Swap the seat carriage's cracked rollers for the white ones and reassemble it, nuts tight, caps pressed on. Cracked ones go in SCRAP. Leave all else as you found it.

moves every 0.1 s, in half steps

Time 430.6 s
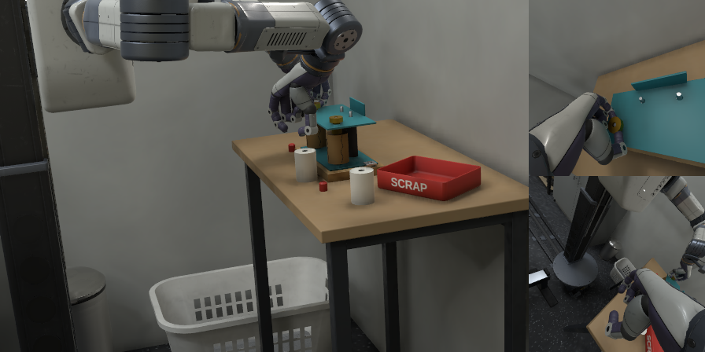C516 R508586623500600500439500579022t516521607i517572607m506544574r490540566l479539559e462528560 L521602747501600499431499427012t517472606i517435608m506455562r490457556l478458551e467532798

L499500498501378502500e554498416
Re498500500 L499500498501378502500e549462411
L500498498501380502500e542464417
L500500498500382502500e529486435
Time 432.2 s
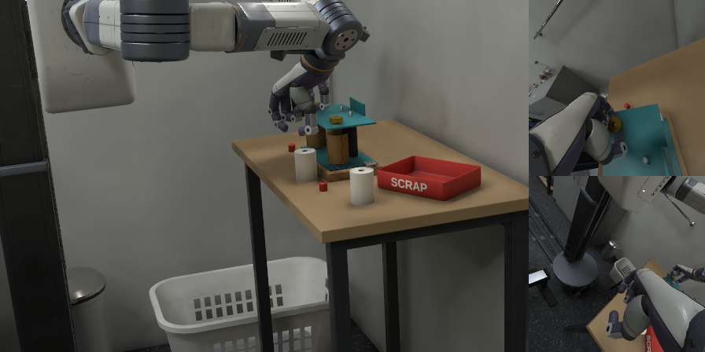C516 R508586623500600500439500579022t516521607i517572607m506544574r490540566l479539559e462528560 L521602746501600500562500422012t517472606i517435608m506455562r490457556l478458551e480514767

L499500504500560500500t499503500i500498500e492508535
L499500504500596502500t499505501i500496500e485512558
L500500502500618500500t499504500e477510573
L500500502500624500500
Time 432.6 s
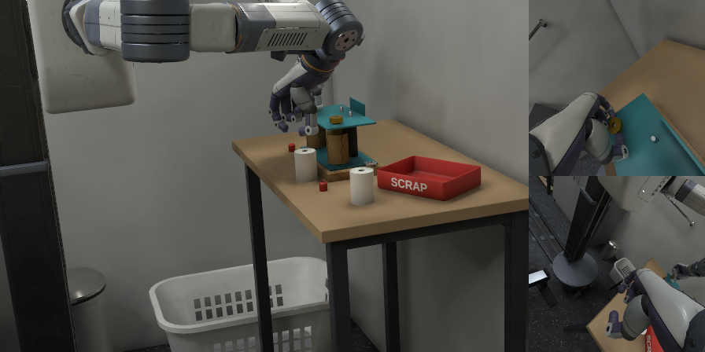C516 R508586623500600500439500579022t516521607i517572607m506544574r490540566l479539559e462528560 L521602746500600500514500401019t517477607i517431608m506455562r490457556l478458551e477516776

L501500502500624498500t500500499i500498499m500501503r500501502l500501501
L501500502500624500500m500501506r500502505l501503503
L502500500500624500500m500500507r500501503l501502505e452472573
L502500500500624500500i499500500m500500506r500502506e440492593
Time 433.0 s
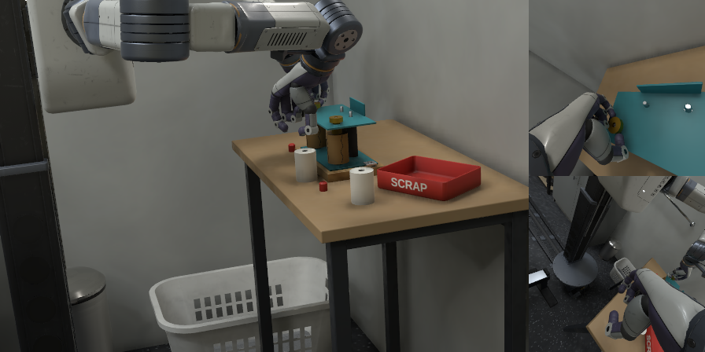C516 R508586623500600500439500579022t516521607i517572607m506544574r490540566l479539559e462528560 L521602746499600500437499422020t517477606i517429607m506456568r490458560l479461554e470511789

L502500500498624500500m500500505r500501505l500500502e432510599
L501500502498624500500m500501504r500501505l500499503e422528605
L503500503498622500500r500500502
L503502503500616498500r500500502l500500502e445494553
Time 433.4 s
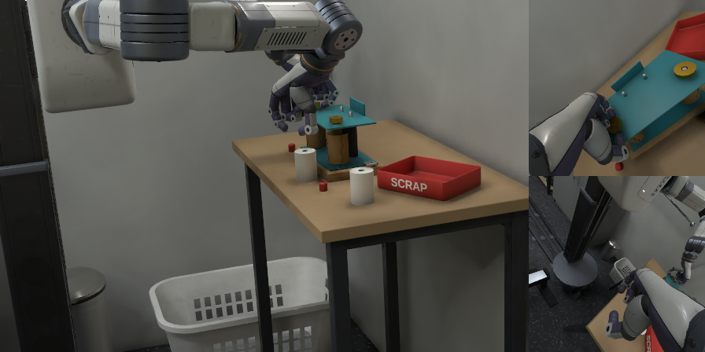C516 R508586623500600500439500579022t516521607i517572607m506544574r490540566l479539559e462528560 L521602746498600500400498493019t517477606i517429607m506457573r490460565l478460558e457514806

L506498501499590498500m500500501r500500501
L504498501498562500500
L504498501498542500500l501500501
L502502500500538500500e507460479
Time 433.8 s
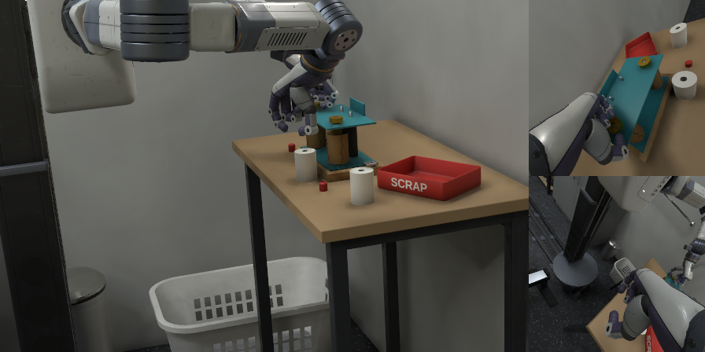C516 R508586623500600500439500579022t516521607i517572607m506544574r490540566l479539559e462528560 L522602746499600500408499540019t517477606i517429607m506457574r490460566l478461559e453509808

L502502500500536500500e513456470
L502500500500536500500e509470478
L504498501500538500500
L502500499500544500500e482568543
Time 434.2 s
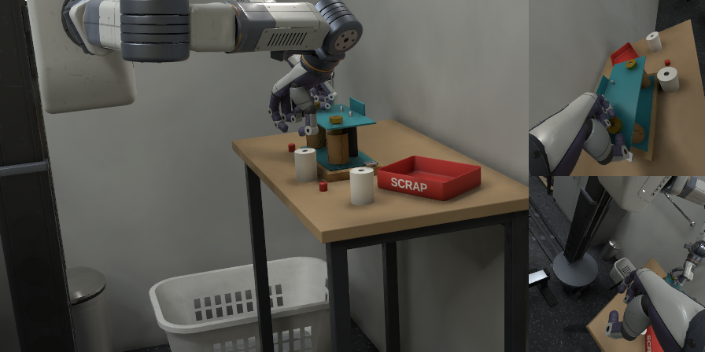C516 R508586623500600500439500579022t516521607i517572607m506544574r490540566l479539559e462528560 L522602746500600500421499561019t517477606i517429607m506457574r490460566l479461559e455504805

L500500500500548500500e474604558
L499502504500552500500
L500500502500552500500
L500500498500562500500
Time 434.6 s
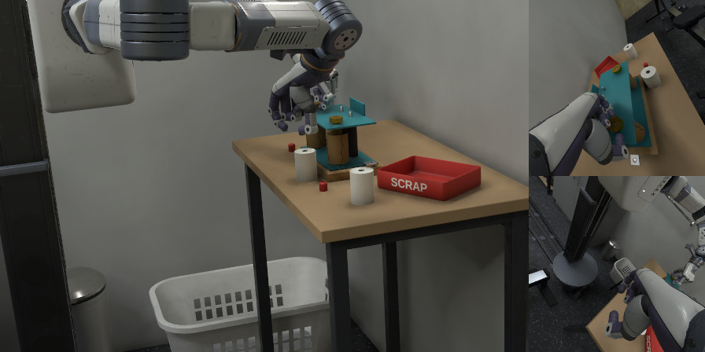C516 R508586623500600500439500579022t516521607i517572607m506544574r490540566l479539559e462528560 L522602747499600500444499583019t517477606i517429607m506457574r490460566l479461559e451522813

L501500496500582500500e524560485
L500500498500602500500
L500500498498616500500
L499502498500620500500e572536426
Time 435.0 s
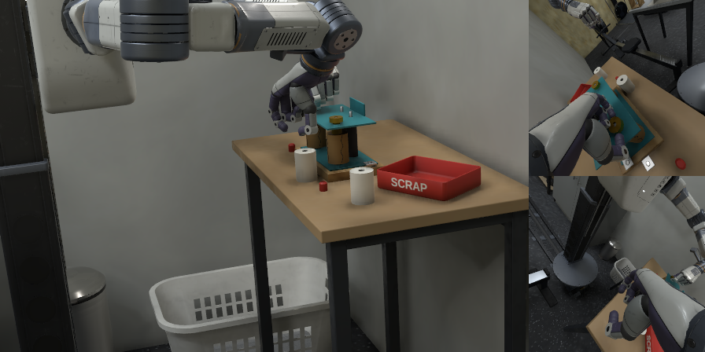C516 R508586623500600500439500579022t516521607i517572607m506544574r490540566l479539559e462528560 L522602746500600501501499600019t517477606i517429607m506457574r490460566l479461559e458533808

L499502496500626500500
L499500496502626500500e577506399
L499500498502626500500
L496500499502624500500e557490402
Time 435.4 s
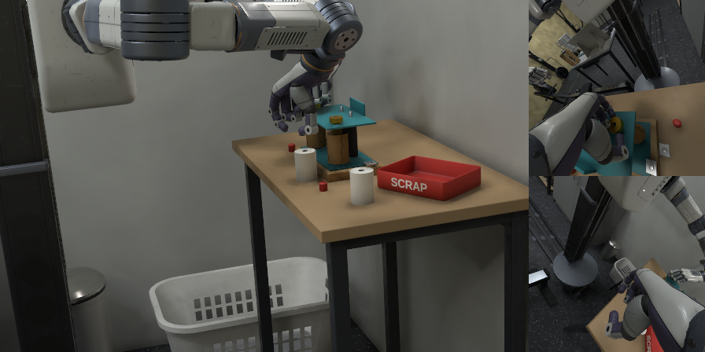C516 R508586623500600500439500579022t516521607i517572607m506544574r490540566l479539559e462528560 L522602745500600499574500567019t517477606i517429607m506457574r490460566l479461559e471536791

L496502501502624500500
L498500501502622499500
L500498502504600499500e522486450
L500498502504574499500
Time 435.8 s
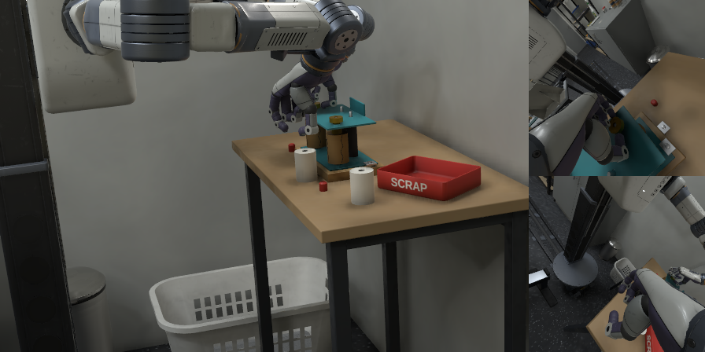C516 R508586623500600500439500579022t516521607i517572607m506544574r490540566l479539559e462528560 L521602745500600499600500498019t517477606i517429607m506457574r490460566l479461559e478535778

L501498502504542499500
L501500502
hold
hold
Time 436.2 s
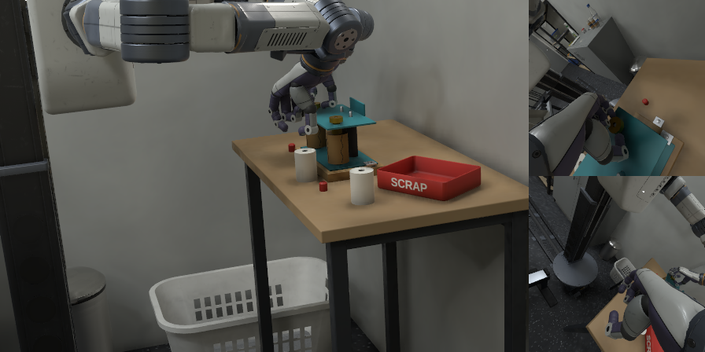C516 R508586623500600500439500579022t516521607i517572607m506544574r490540566l479539559e462528560 L521602745500600500598500480019t517477606i517429607m506457574r490460566l479461559e479533775

L500500500500498500500t500499500i500501500
Lt501495500i501505500
L500500500500494500500
L500500500500490500500i501505500
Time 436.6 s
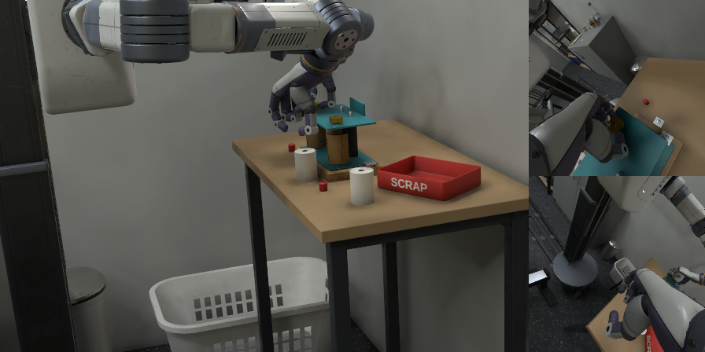C516 R508586623500600500439500579022t516521607i517572607m506544574r490540566l479539559e462528560 L522602745500600500598500482014t517474606i518433608m506457574r490460566l479461559e479534775

L500500500500480500500t500503500i500502500
L500500500500462500500t500499499i500503499m500500499r500500499e495500511
L502500500500438500500t500495498i500506497m500500497r500500497l500500497
L503500503500412500500t500491497i501508496
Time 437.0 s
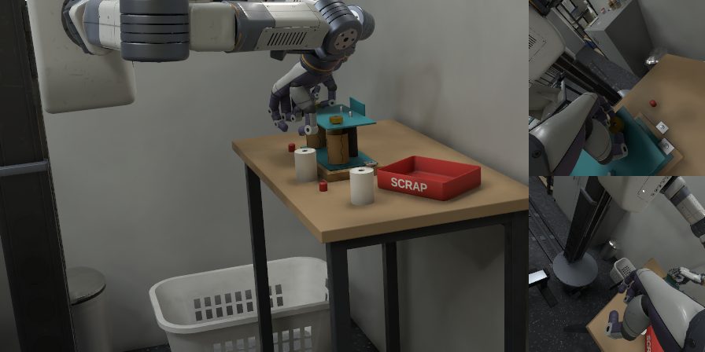C516 R508586623500600500439500579022t516521607i517572607m506544574r490540566l479539559e462528560 L522602745500600501599500511013t517473606i517435607m506457572r490460564l479461558e478534777

L503500503498392500500t501493497m500500497r500500497e471510565
L501500502498384500500t502491498i502510497m500500497r500500497l501499498
L501498502500382500500t502492498m500500497r500500497l501499498
L501500502500380500500m500500497r500500497l500499498e437496596
